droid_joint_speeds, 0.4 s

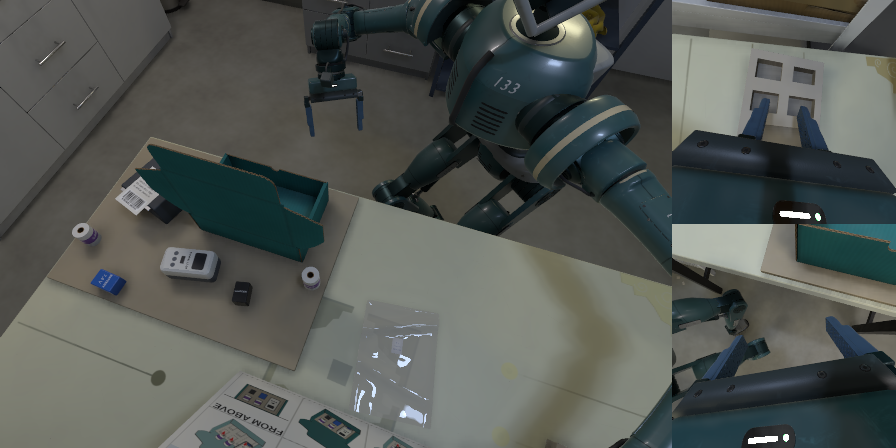R joints 41 54 -29 130 -93 91 -14, 371 -161 108, 14 48 -87, 96 -28 0, 110. L joints -28 97 18 71 -117 95 110, 293 747 105, -35 51 -78, 82 58 1, 40. Torso joints 250. Base. Camera 639 421 810, -19 -42 -89, -90 43 -1

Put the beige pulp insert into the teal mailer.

[0.00, 0.00, 0.00, 0.00, 0.00, 0.00, 0.00, 0.00, -0.32, 0.18, 0.01, -0.28, 0.32, -0.17, 0.04, 0.64, 0.000, 0.000, 0.000, 0.000]
